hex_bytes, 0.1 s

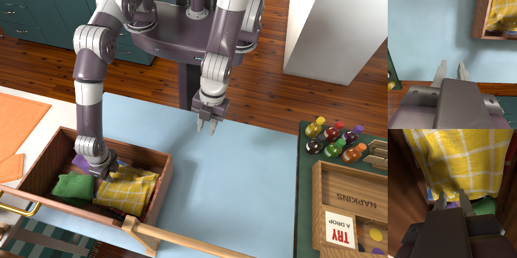R -289 813 329, 0 100 0, -27 0 -96, 33. L 48 613 403, -6 99 -14, -92 1 40, 28. Base. Camera 1657, 1 84 55, 100 -1 0

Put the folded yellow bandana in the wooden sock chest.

8078037FF7FC80B802ADF800800800800800800B2C800800800
